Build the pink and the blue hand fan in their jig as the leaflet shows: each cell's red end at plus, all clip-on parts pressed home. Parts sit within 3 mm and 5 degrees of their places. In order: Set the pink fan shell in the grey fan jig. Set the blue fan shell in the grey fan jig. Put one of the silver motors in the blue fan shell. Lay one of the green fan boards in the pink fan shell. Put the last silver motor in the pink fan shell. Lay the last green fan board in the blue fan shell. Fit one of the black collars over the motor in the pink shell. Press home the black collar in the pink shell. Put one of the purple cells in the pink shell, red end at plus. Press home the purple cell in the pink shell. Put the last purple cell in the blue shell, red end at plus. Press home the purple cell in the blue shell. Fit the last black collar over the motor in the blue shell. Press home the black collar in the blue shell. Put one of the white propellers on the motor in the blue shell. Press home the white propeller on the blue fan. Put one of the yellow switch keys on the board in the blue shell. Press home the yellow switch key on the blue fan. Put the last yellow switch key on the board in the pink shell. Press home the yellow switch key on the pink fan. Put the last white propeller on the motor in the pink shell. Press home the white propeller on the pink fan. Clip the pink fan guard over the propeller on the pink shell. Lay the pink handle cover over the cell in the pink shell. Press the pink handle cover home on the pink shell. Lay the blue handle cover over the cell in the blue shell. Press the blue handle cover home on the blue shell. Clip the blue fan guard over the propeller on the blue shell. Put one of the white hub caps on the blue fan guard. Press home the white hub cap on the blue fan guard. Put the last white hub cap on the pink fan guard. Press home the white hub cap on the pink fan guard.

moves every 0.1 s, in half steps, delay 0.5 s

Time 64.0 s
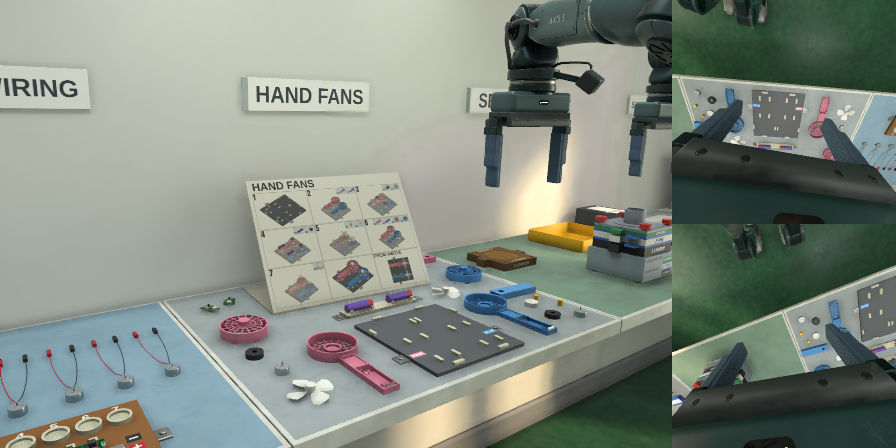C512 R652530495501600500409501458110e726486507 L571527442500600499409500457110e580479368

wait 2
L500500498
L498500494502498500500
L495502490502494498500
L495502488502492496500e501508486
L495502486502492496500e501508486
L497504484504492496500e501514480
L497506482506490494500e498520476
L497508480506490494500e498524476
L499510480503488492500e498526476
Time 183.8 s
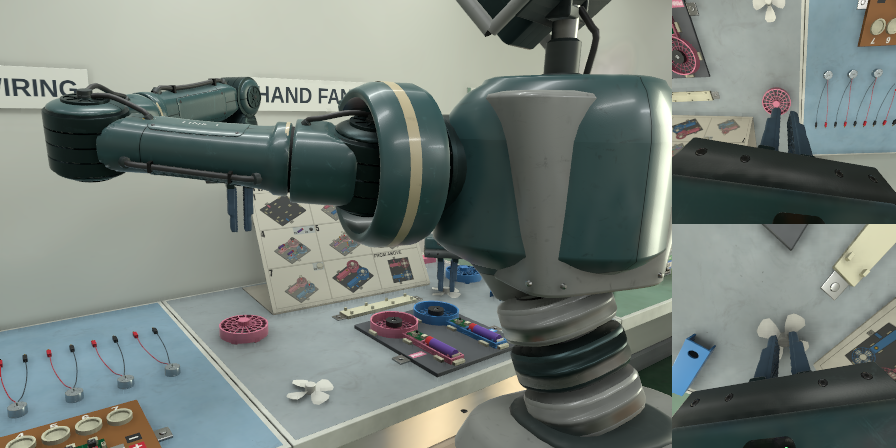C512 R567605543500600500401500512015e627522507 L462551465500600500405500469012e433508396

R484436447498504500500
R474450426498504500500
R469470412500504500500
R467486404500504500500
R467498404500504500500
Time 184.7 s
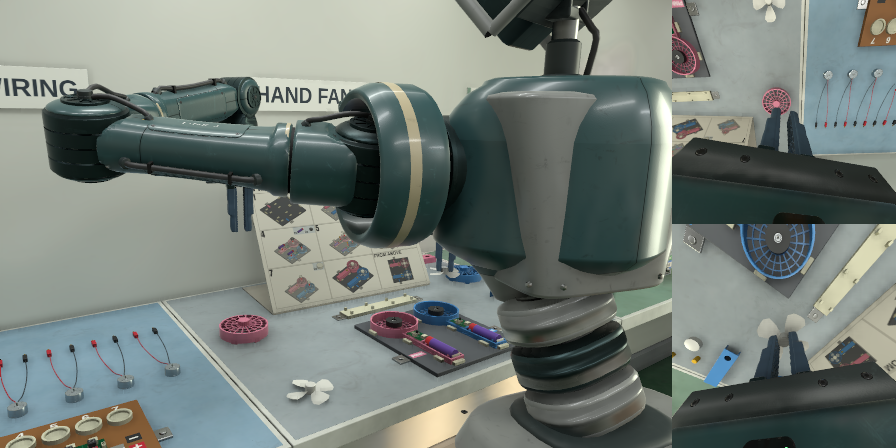C512 R562588527500600500401500516015e631511506 L462551465500600500405500469012e433508396

R490512477
R495510488
hold
hold
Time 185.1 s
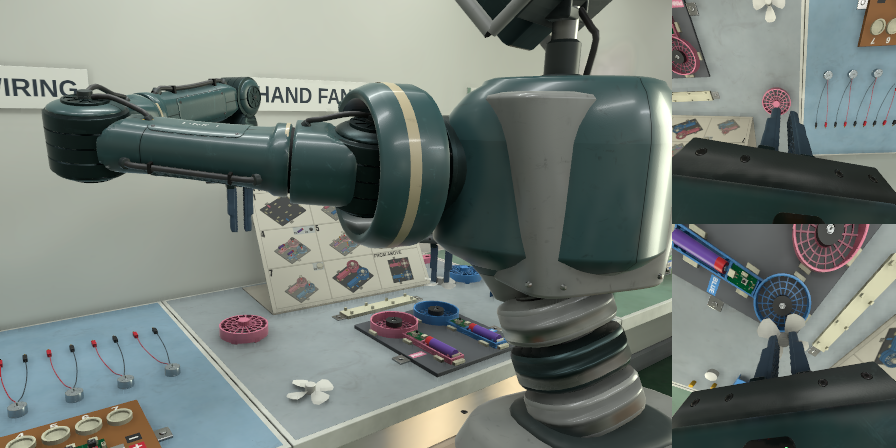C512 R556588508500600500402500519015e628510507 L461551465500600500405500469012e433508396

R500500500
hold
hold
hold
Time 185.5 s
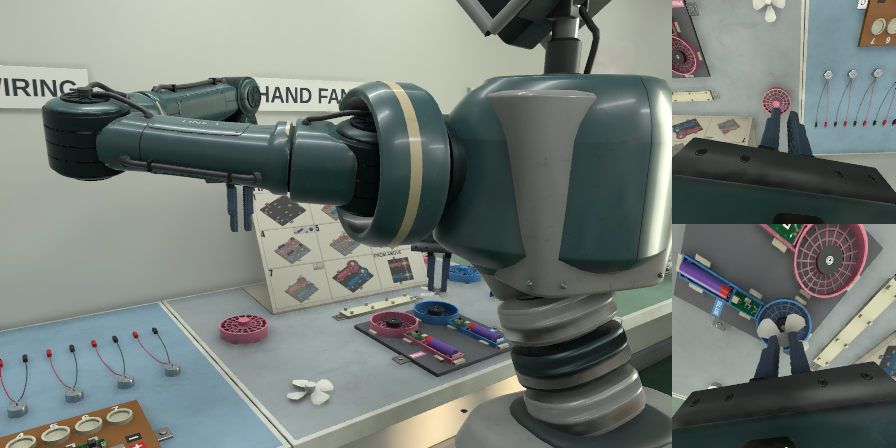C512 R554590502500600500402500519015e625510507 L462551465500600500405500469012e433508396

hold
R500510500
R500518502
R500524502
R500526502
R500524500502500500500
R500518498
R500510500
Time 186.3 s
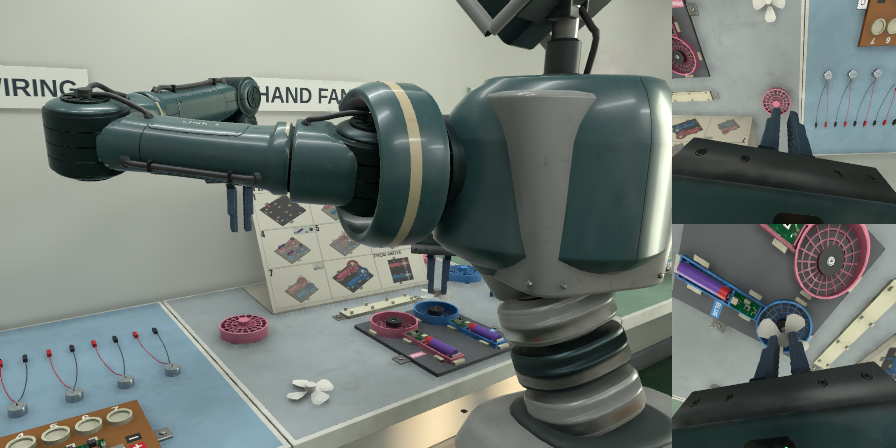C512 R554592501500600499402500519015e625510507 L462551465500600500405500469012e433508396

R500506500
hold
hold
R502504500500500500510
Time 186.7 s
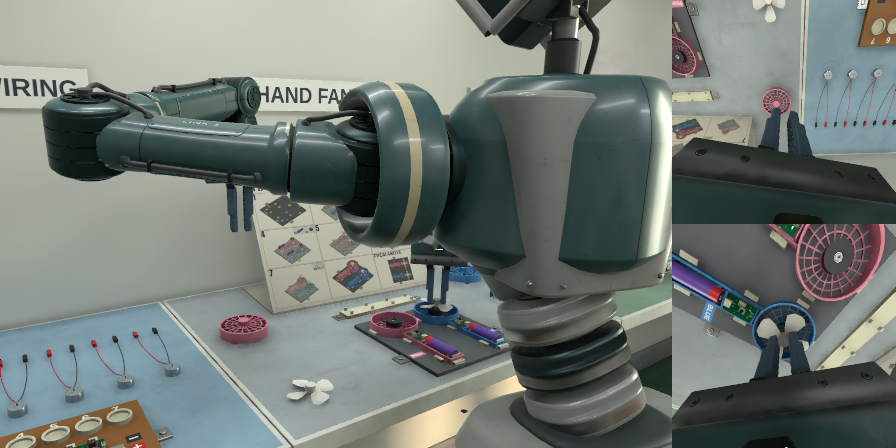C512 R554597501500600500402500519015e624513507 L461551465500600500405500469012e433508396

R502504500500500500509
hold
hold
R502494500
R502482500498500500500
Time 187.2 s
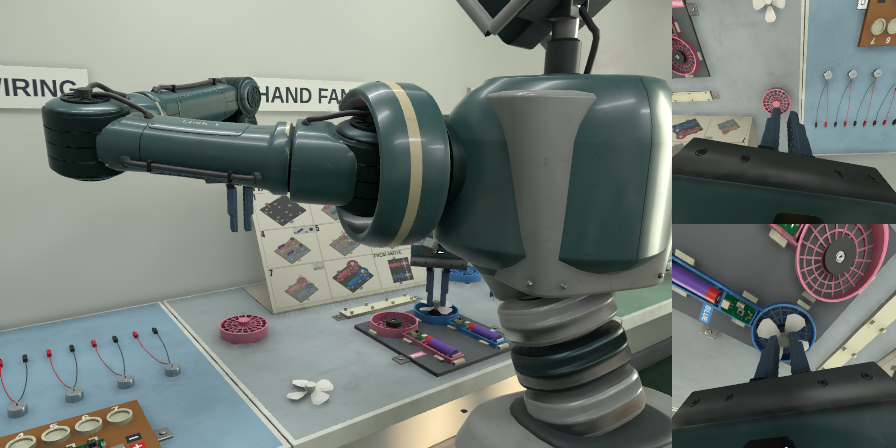C512 R554598501500600500402500519015e623514507 L462551465500600500405500469012e433508396

R502478500
hold
hold
hold
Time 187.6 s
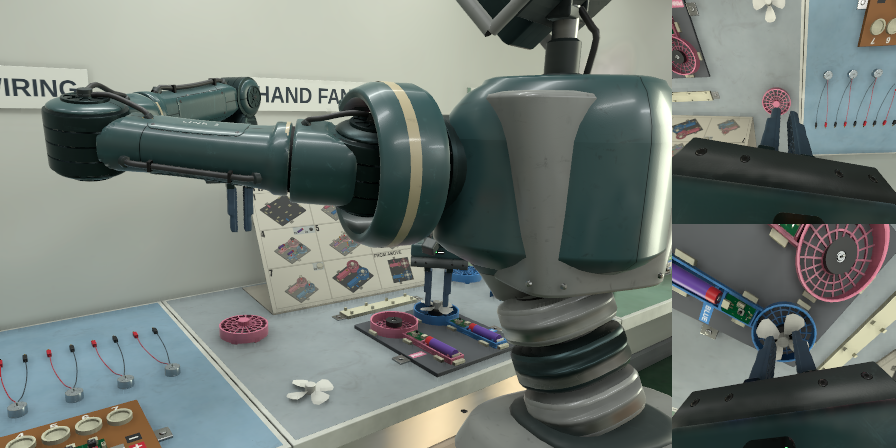C512 R554598501500600500402500519024e624514507 L462551465500600500405500469012e433508396

R500500500500500500476
hold
hold
hold
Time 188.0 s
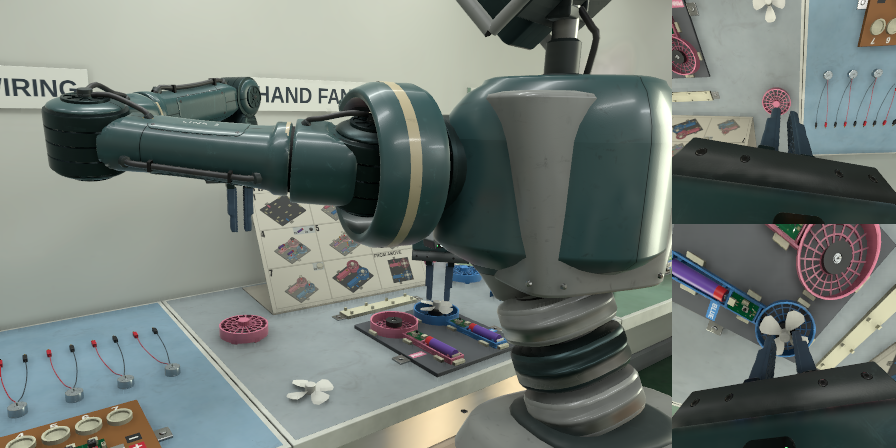C512 R554595501500600499402500519024e625513507 L461551465500600500405500469012e433508396

hold
hold
R500504500
R500510500
R500518500
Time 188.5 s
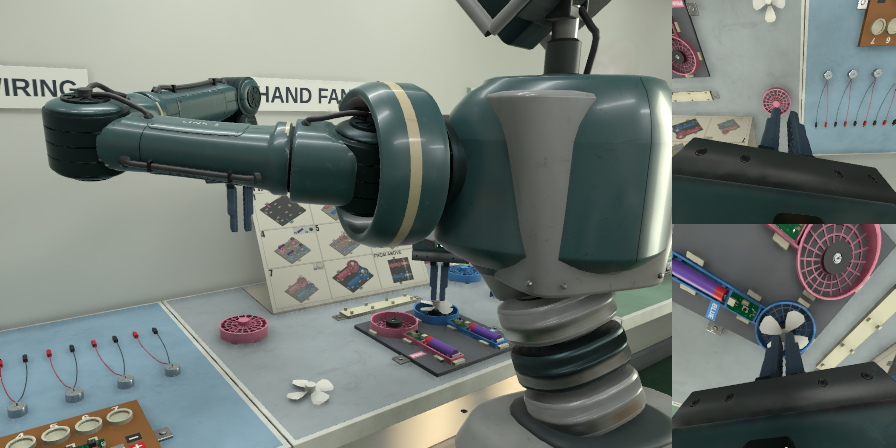C512 R554595501500600499402500519001e625513507 L461551465500600500405500469012e433508396

R500522500
R500528500
R500532500
R500534500
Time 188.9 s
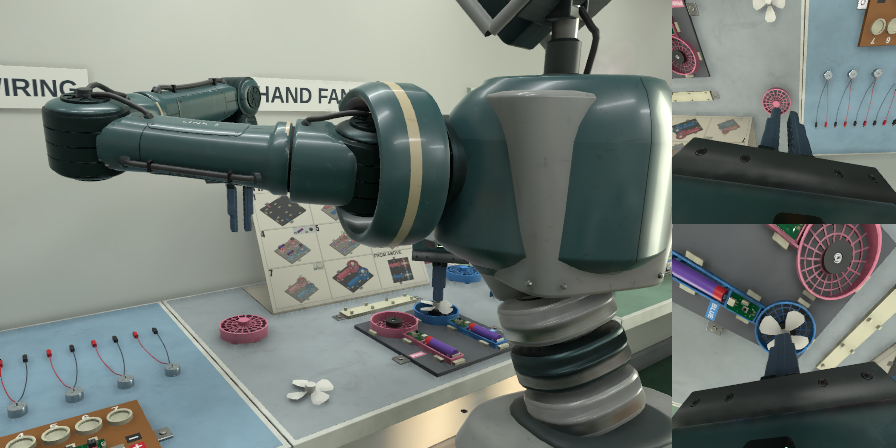C512 R554595501500600499402500519000e625513507 L462551465500600500405500469012e433508396

R502536500
hold
hold
R502510500
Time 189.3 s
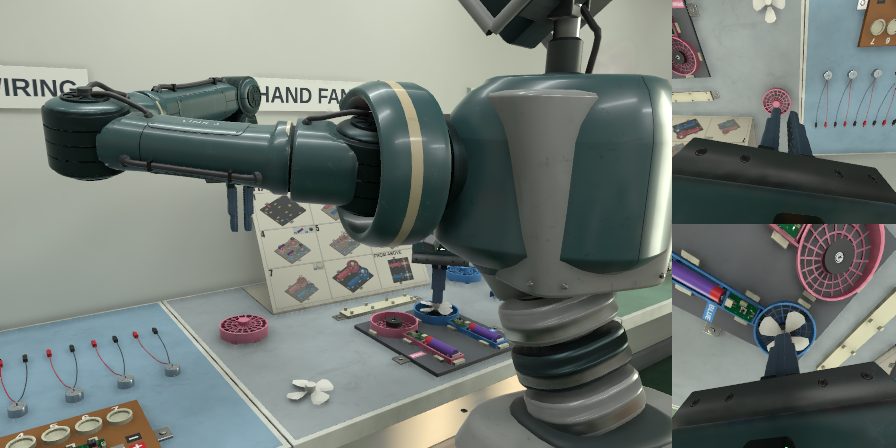C512 R554596501500600500402500519000e624514507 L462551464500600500405500469012e433508396

R502490500
R500486500
hold
hold
hold
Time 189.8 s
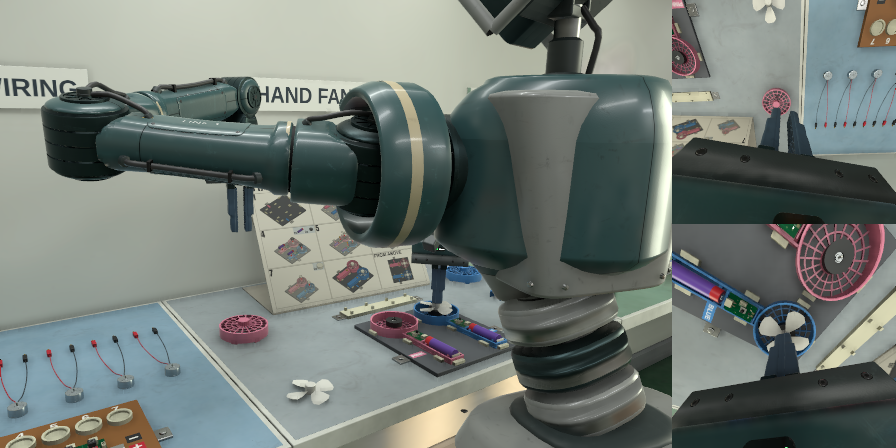C512 R554596501500600500402500519000e624514507 L462551464500600500405500469012e433508396

R514488503500504500530
R531476508500508500500
R557476516500514500500e557476490
R580484524500520500500
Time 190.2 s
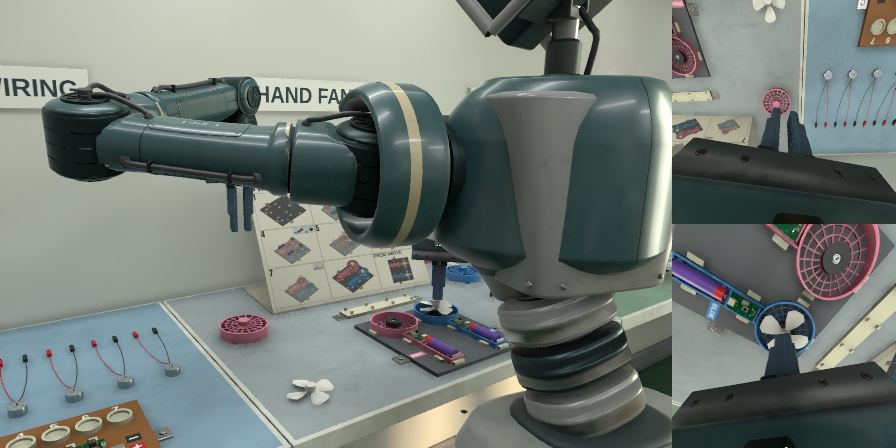C512 R554594501500600499402500519000e625513507 L462551465500600500405500469012e433508396

R596492527500526500500
R602496529500532500500
R605498530500536500500
R605500530500538498500
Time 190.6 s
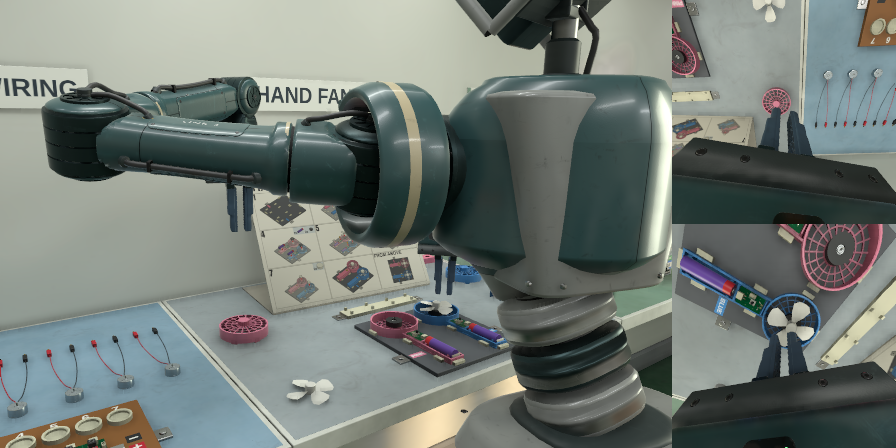C512 R559591503500600499403500523016e628511507 L461551465500600500405500469012e433508396

R605500530500540498500e581500452
R602500529500538500500e572500449
R602502529500538500500
R600506529500534500500
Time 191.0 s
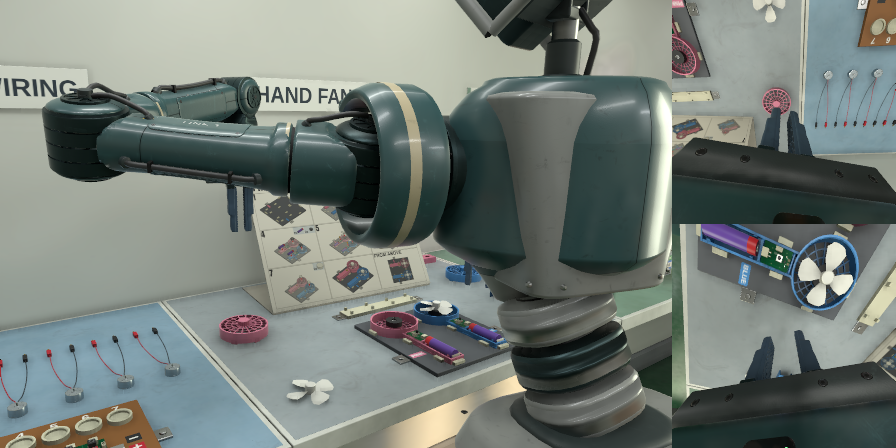C512 R579589509499600500410500543030e647509502 L462551465500600500405500469012e433508396

R598508529500530498500
R592512525500526498500
R576516521500518498500
R553518516500510500500
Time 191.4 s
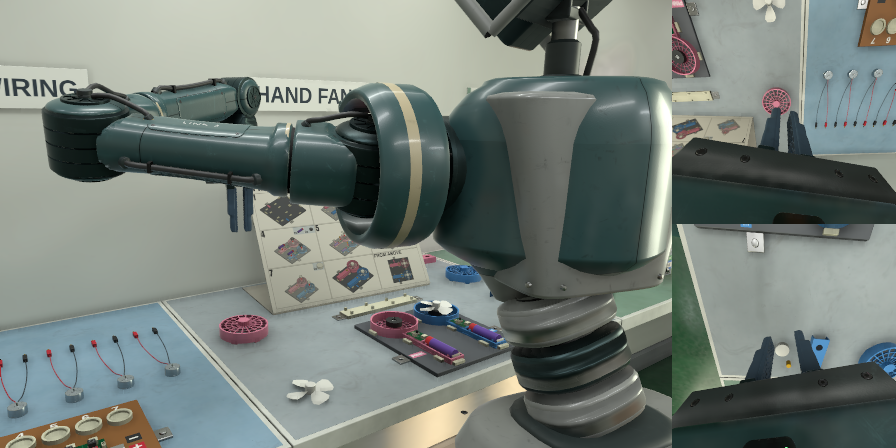C512 R601589516499600500426500567030e666509492 L461551465500600500405500469012e433508396

R531516510500506500500
R516514505
R504510502
hold
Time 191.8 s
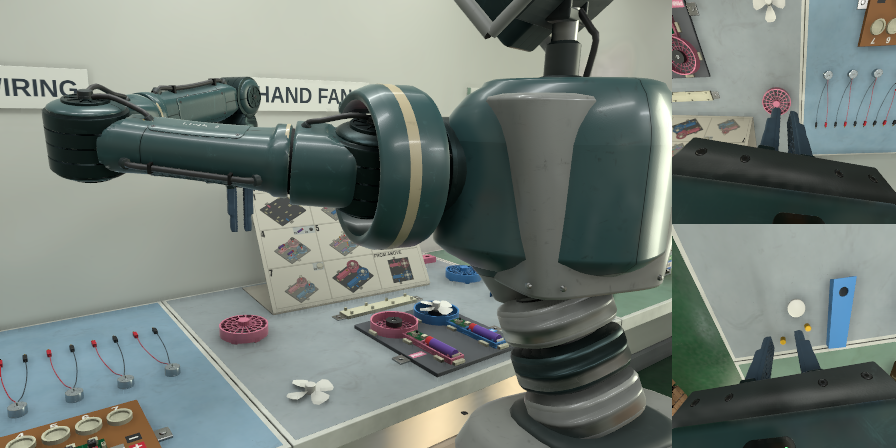C512 R622591522500600500442500581030e678512480 L462551465500600500405500469012e433508396

hold
R500500500
hold
hold
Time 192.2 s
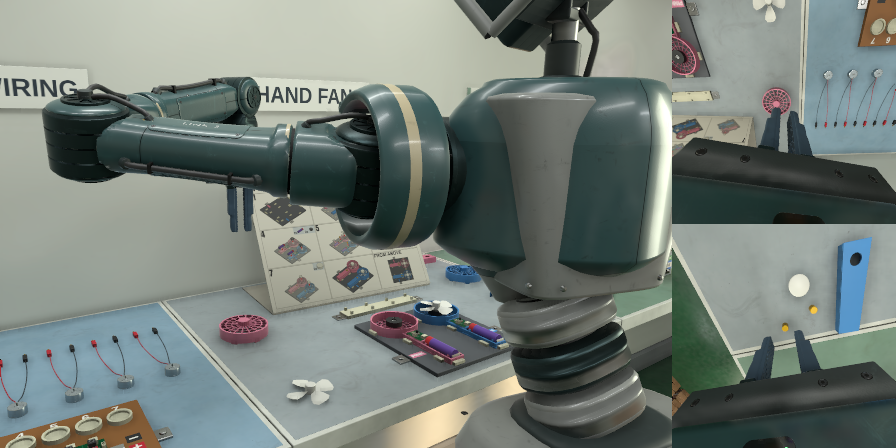C512 R628595524500600499445500583030e681514477 L462551465500600500405500469012e433508396

R498512500
R498524500e491496511
R498536500e489500515
R498538502
R498534500
R500522502
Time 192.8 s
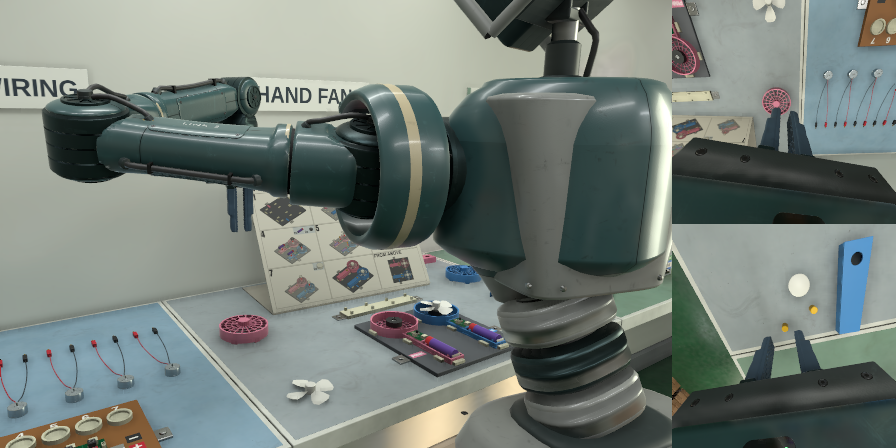C512 R628595524500600500445500583030e681514477 L462551465500600500405500469012e434508396

R500512500
hold
hold
R500500500
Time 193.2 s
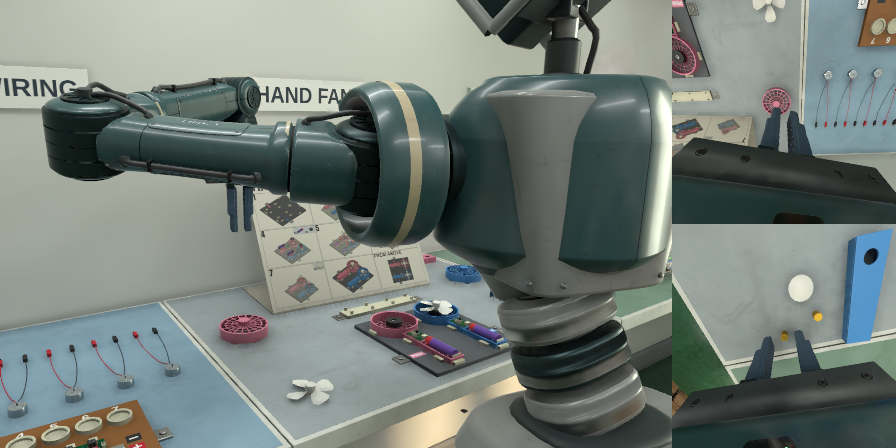C512 R627603524500600499445500583030e679514480 L461551465500600500405500469012e433508396

hold
hold
R500500500500500500478
hold
hold
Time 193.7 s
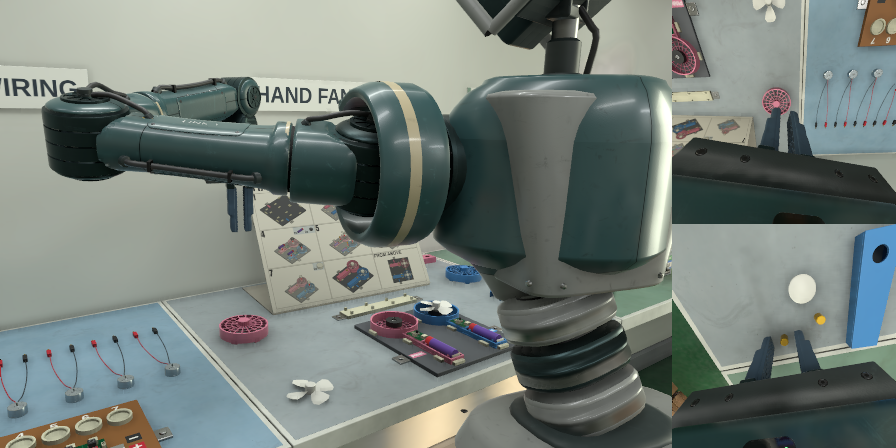C512 R627605524500600500445500583030e678515481 L461551465500600500405500469012e433508396

hold
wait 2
R498488500500498500500
R496470498500496500500
R481454489500488500500
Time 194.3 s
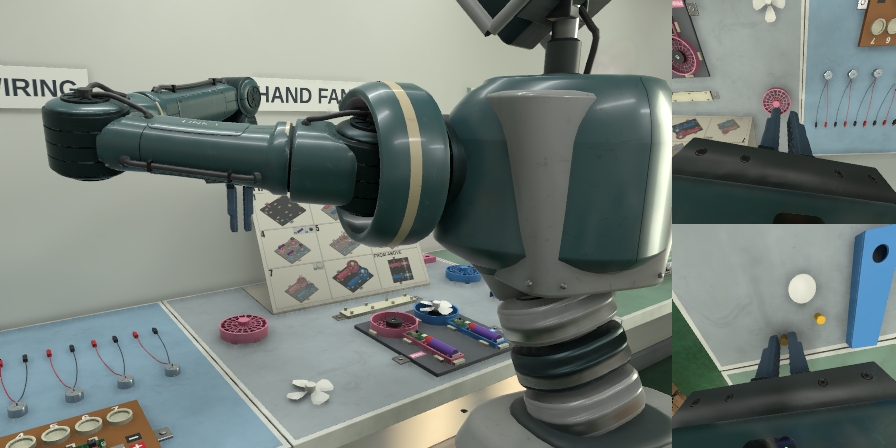C512 R627605524500600500445500583011e678515481 L461551465500600500405500469012e433508396

R458446475500478500500
R431450463500468500500
R414464454500460500500
R406480451500454498500e461480543
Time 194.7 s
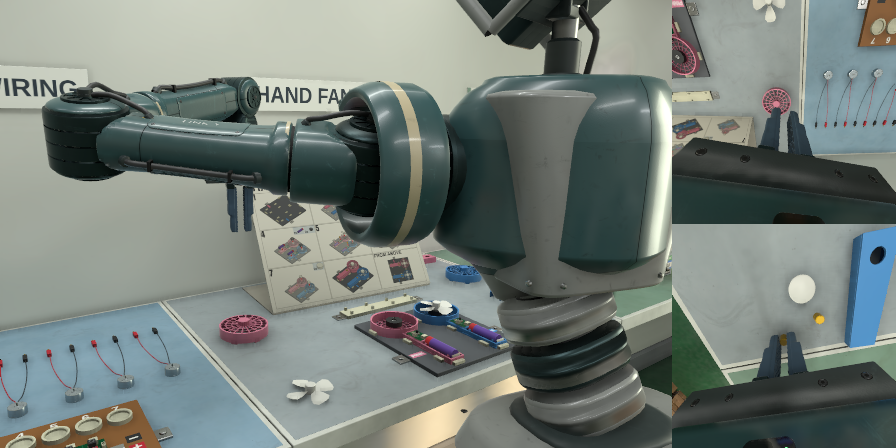C512 R627603524500600500444500583010e678515481 L462551465500600500405500469012e433508396

R404490449500450500500
R402494449498450500500
R404498447498448500500
R402500447500448500500
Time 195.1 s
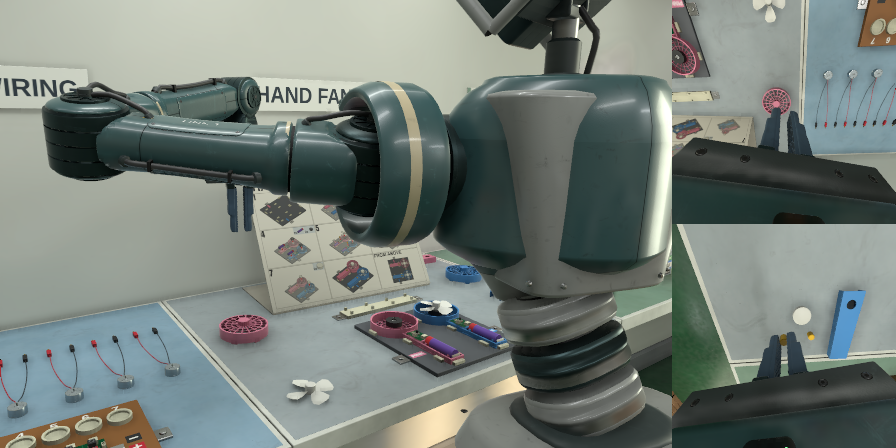C512 R616593518500600500430500571010e678513481 L462551465500600500405500469012e433508396

R404502449500452502500e411492551
R404504449500456502500
R410506450500462502500
R421508458498470500500
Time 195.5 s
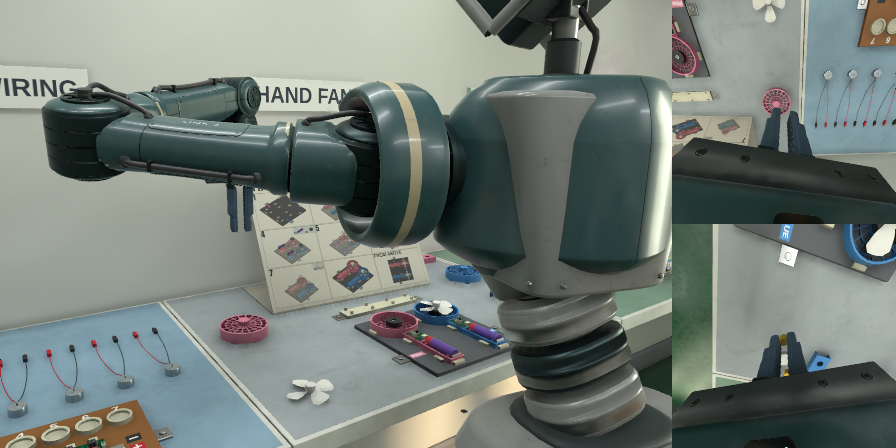C512 R598590508500600500411500545010e667510491 L462551465500600500405500469012e433508396

R437508467498480500500
R458510479500490502500
R477510488
R490508495
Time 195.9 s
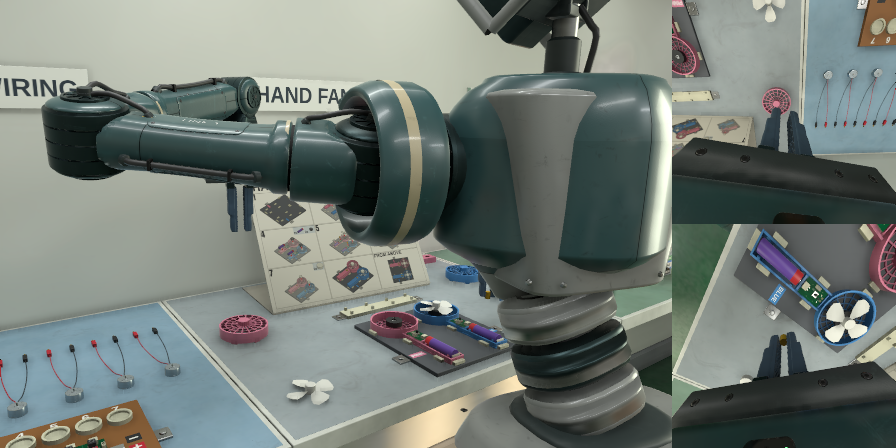C512 R576591495500600500400500507010e648509502 L461551465500600500405500469012e433508396

R496504498500500500500
R498502500
hold
hold
